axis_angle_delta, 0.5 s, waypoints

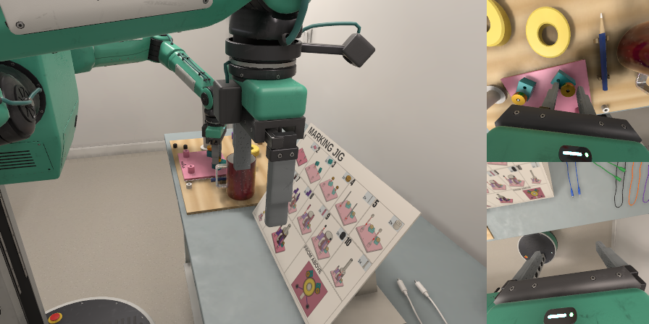R 425 -549 385, 0 0 -100, 0 -100 0, 110. L 532 179 64, 0 1 -100, -40 -92 -1, 37. Base. Camera 313 -871 579, 26 86 -44, 96 -28 2

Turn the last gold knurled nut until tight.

right position: 0.0 0.1 0.0; rotation: -0.62 -0.76 0.20 0.1
left position: 0.0 0.0 0.0; rotation: -0.01 0.00 1.00 66.6
base: 0.0 -0.1 0.0
